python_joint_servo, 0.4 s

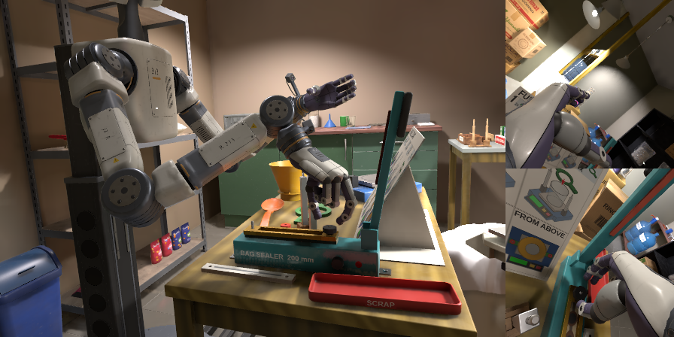R joints 26 28 -18 104 9 -93 44, 588 -297 110, 0 0 -100, 89 -45 0, 36, tips 15 21 124, 24 72 125, 6 73 125, -10 40 66, -22 39 60. L joints 27 19 -16 105 79 -29 44, 607 51 380, 11 -99 12, -96 -14 -22, 96, tips 15 12 123, 21 -106 124, 4 -106 125, -13 -107 122, -28 -104 102. Torso joints 693. Base. Camera 572 -985 317, -19 97 -16, 98 18 -6
right.servo_j([0.457, 0.480, -0.316, 1.811, 0.153, -1.621, 0.769])
right.gripper.move(0.036)
right.move_thumb(0.015, 0.021, 0.124)
right.move_index(0.024, 0.072, 0.125)
right.move_middle(0.006, 0.073, 0.125)
right.move_ring(-0.010, 0.040, 0.066)
right.move_little(-0.022, 0.039, 0.060)
left.servo_j([0.469, 0.332, -0.283, 1.836, 1.373, -0.502, 0.763])
left.gripper.move(0.096)
left.move_thumb(0.015, 0.012, 0.123)
left.move_index(0.021, -0.106, 0.124)
left.move_middle(0.004, -0.106, 0.125)
left.move_ring(-0.013, -0.107, 0.122)
left.move_little(-0.028, -0.104, 0.102)
torso.move(0.693)
base.move(0.000, 0.000, 0.000)

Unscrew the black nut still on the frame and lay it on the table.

right.servo_j([0.455, 0.477, -0.317, 1.806, 0.146, -1.621, 0.776])
right.move_index(0.024, 0.073, 0.125)
right.move_little(-0.021, 0.040, 0.059)
